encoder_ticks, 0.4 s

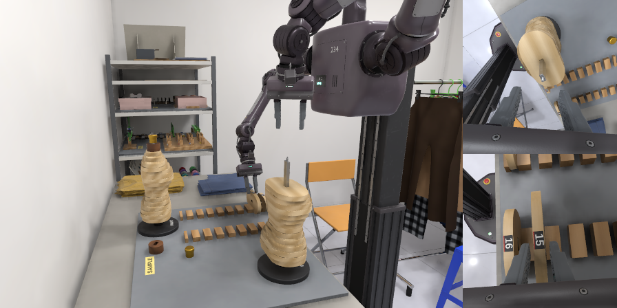R joints 0 79 -55 96 -33 14 6, 258 -344 97, 2 49 -87, 100 -5 0, 25. L joints -25 137 35 132 -48 40 -132, 349 161 468, -13 -20 -97, 84 -55 0, 49. Torso joints 931. Base. Camera 736 898 580, -28 -93 -23, -96 29 0
2050,2948,1428,3136,1668,2204,2118,25,1761,3601,2445,3544,1498,2498,543,49,931,0,0,2048

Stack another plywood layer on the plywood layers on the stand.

2055,2922,1424,3108,1661,2201,2102,25,1760,3601,2445,3544,1498,2498,543,49,931,0,0,2048
